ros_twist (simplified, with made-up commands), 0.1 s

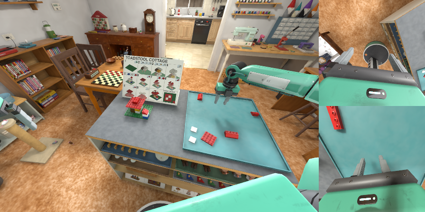R 573 -500 93, 1 0 -100, -41 -91 0, 43. L 416 379 265, -1 0 -100, 39 -92 0, 110. Base. Camera 135 -18 559, 71 -16 -68, -22 -98 0

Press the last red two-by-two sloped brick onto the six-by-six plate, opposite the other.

right_twist: {linear: {x: -0.084, y: -0.259, z: -0.029}, angular: {x: 0.00, y: 0.00, z: 0.00}}
right_gripper: {position: 0.043}
left_twist: {linear: {x: 0.000, y: 0.000, z: 0.000}, angular: {x: 0.00, y: 0.00, z: 0.00}}
left_gripper: {position: 0.110}
cmd_vel: {linear: {x: 0.000, y: 0.000}, angular: {z: 0.00}}
